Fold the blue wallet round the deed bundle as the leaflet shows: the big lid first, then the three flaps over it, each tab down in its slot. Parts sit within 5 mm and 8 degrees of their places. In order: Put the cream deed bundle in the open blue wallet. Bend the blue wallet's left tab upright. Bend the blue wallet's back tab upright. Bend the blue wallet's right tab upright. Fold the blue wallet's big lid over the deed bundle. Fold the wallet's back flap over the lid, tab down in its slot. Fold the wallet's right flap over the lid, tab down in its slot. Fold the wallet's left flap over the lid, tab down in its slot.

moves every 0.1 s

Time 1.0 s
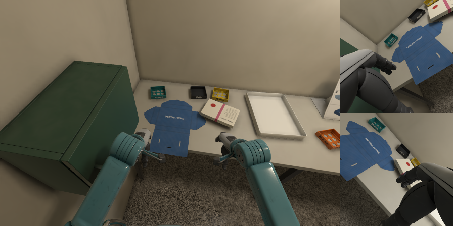C549 R550648327500600500502500600096t515488623i521606624m504606625e567614234 L476640326500600500498500400096t515512623i521394624m504394625e440614242 E501549

hold
B501498503
B503491510
B505482520
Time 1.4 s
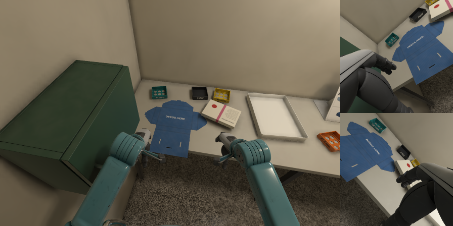C549 R551648327500600500502500600096t515488623i521606624m504606625e567614233 L477640326500600500498500400096t515512623i521394624m504394625e440614243 E501549

B508473531
B512465540
B515458548
B517452555
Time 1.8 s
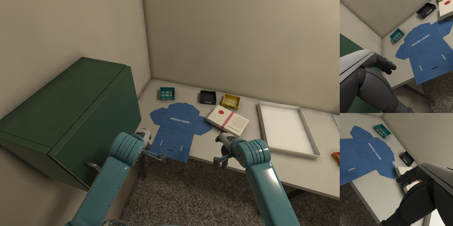C549 R551648327500600500502500600096t515488623i521606624m504606625e565614231 L476640326500600500498500400096t515512623i521394624m504394625e438614243 E501549

B518447561
B520443566
B522440570
B523438573
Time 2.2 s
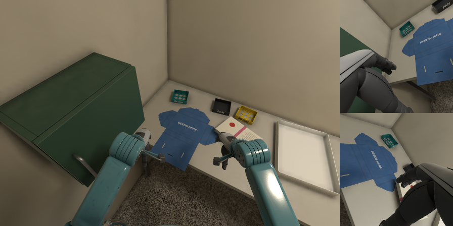C549 R550648327500600500502500600096t515488623i521606624m504606625e564614231 L476640326500600500498500400096t515512623i521394624m504394625e436614243 E501549

B523438574
B523438573
B522439570
B521442567
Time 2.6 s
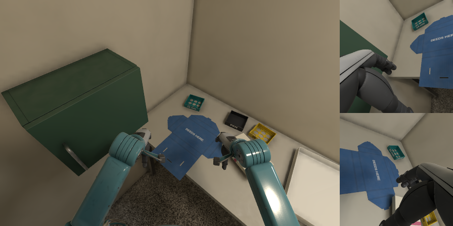C549 R550648327500600500502500600096t515488623i521606624m504606625e564614231 L476640326500600500498500400096t515512623i521394624m504394625e436614243 E501549

B520447563
B517452557
B514458549
B512465541
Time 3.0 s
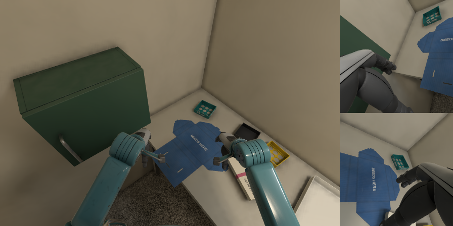C549 R550648327500600500502500600096t515488623i521606624m504606625e565614232 L476640326500600500498500400096t515512623i521394624m504394625e437614242 E501549

B509472532
B506480523
B504489513
hold
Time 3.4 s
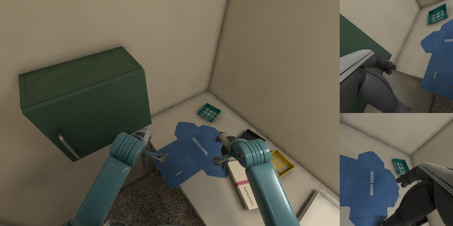C549 R550648327500600500502500600096t515488623i521606624m504606625e567614233 L476640326500600500498500400096t515512623i521394624m504394625e439614242 E501549

hold
hold
hold
hold
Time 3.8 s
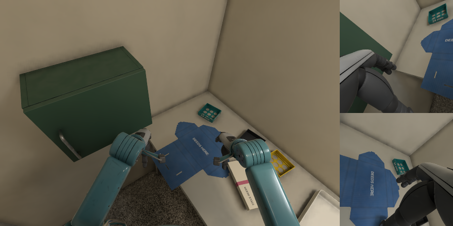C549 R550648327500600500502500600096t515488623i521606624m504606625e567614234 L476640326500600500498500400096t515512623i521394624m504394625e440614242 E501549

hold
hold
E499500
E486505
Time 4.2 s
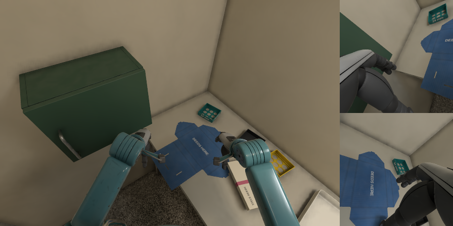C549 R550648327500600500501500600096t515488623i521606624m504606625e567614234 L476640326500600500498500400096t515512623i521394624m504394625e440614242 E500549

E458516
E427528
E406536
E405537
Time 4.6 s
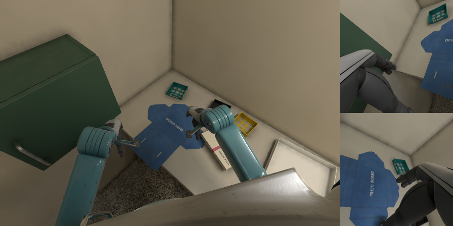C556 R518646340500600500471500596096t515488623i521606624m504606625e563611257 L447637316500600500529500404096t515512623i521394624m504394625e439611225 E483555

E424529
hold
hold
hold
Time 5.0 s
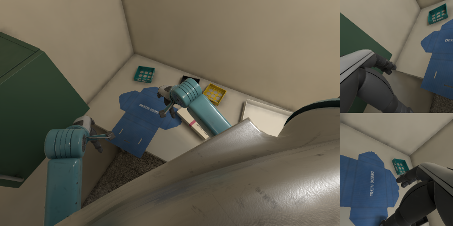C560 R495644343500600500452500588096t515488623i521606624m504606625e556610270 L431636305500600500548500412096t515512623i521394624m504394625e441610214 E471560

hold
hold
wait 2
R498498497497493498500t500504501i500496501m500496500e508498514
R497496494494487496500t500510501i500490501m500490500e514495527
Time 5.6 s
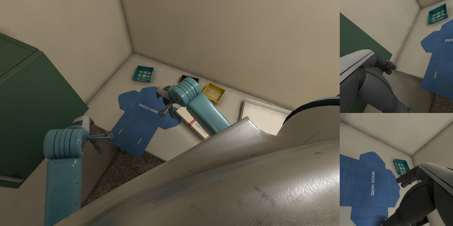C560 R494644342501600498448502586096t515489623i521604625m504605625e557610273 L431636305500600500548500412096t515512623i521394624m504394625e441610214 E471560

R498498492492485495500t500510501i500488501m500488500e511494527
R500500492492485494500t500512500i500488500m500488500
R501502492493485494500t500512500i500489500m500488500
R501503492493485493500t500512500i500489500m500488500
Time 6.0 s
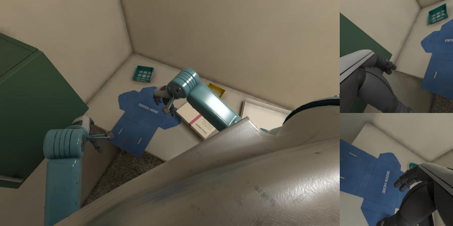C560 R494644338511599489431516571071t515504624i521589626m504590625e561607283 L431636305500600500548500412096t515512623i521394624m504394625e441610214 E471560

R503505492493485493500t500513500i500489500m500488500
R504506492494485493500t500505500i500498500m500499500
R504506493495485493500t501517498i500491499m500496499
R505507493495485492500t500501500i500497500m500496500
